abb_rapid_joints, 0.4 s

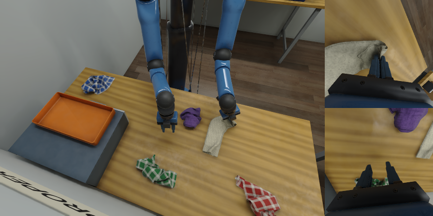R joints -1 16 98 2 -106 15, 553 -203 128, 14 3 -99, 24 97 6, 40. L joints -16 15 79 -23 -102 16, 507 184 35, -3 41 -91, -6 91 41, 7. Torso joints 728. Base. Camera 900 -262 885, -54 5 -84, 16 99 -4
T_ROB_R: MoveAbsJ [-0.8,16.2,97.8,1.6,-105.9,15.2], vmax, fine, tool0;
T_ROB_R: g_MoveTo 40.0;
T_ROB_L: MoveAbsJ [-15.8,15.2,79.1,-23.0,-101.9,16.5], vmax, fine, tool0;
T_ROB_L: g_MoveTo 6.5;
Set_torso [727.9];
Set_base [0.0,0.0,0.0];

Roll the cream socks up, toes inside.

T_ROB_L: MoveAbsJ [-21.8,19.5,68.5,-33.4,-103.6,22.3], vmax, fine, tool0;
T_ROB_L: g_MoveTo 4.3;
Set_base [0.0,-0.2,0.0];
